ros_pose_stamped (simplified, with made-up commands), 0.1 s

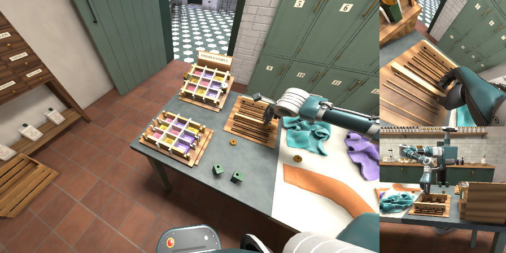R 520 -410 63, -1 0 -100, 84 -54 -1, 21, tips 16 29 125, 24 65 125, 6 65 125, -10 40 66, -21 39 59. Base. Camera 128 -13 555, 63 -6 -78, -10 -99 0
pose: {position: {x: 0.5196, y: -0.4098, z: 0.0627}, orientation: {x: -0.878, y: -0.479, z: 0.006, w: 0.002}}
gripper: {position: 0.0209}
thumb: {thumb_x: 0.0156, thumb_y: 0.0290, thumb_z: 0.1246}
index: {index_x: 0.0239, index_y: 0.0646, index_z: 0.1253}
middle: {middle_x: 0.0063, middle_y: 0.0652, middle_z: 0.1253}
ring: {ring_x: -0.0101, ring_y: 0.0403, ring_z: 0.0659}
little: {little_x: -0.0210, little_y: 0.0387, little_z: 0.0594}
base: {forward: 0.0000, left: 0.0000, turn_left: 0.000}

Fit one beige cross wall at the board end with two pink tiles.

pose: {position: {x: 0.5191, y: -0.4101, z: 0.0487}, orientation: {x: -0.878, y: -0.479, z: 0.006, w: 0.002}}
gripper: {position: 0.0210}
thumb: {thumb_x: 0.0155, thumb_y: 0.0291, thumb_z: 0.1246}
index: {index_x: 0.0239, index_y: 0.0641, index_z: 0.1253}
middle: {middle_x: 0.0064, middle_y: 0.0657, middle_z: 0.1250}
ring: {ring_x: -0.0104, ring_y: 0.0404, ring_z: 0.0656}
little: {little_x: -0.0207, little_y: 0.0387, little_z: 0.0593}
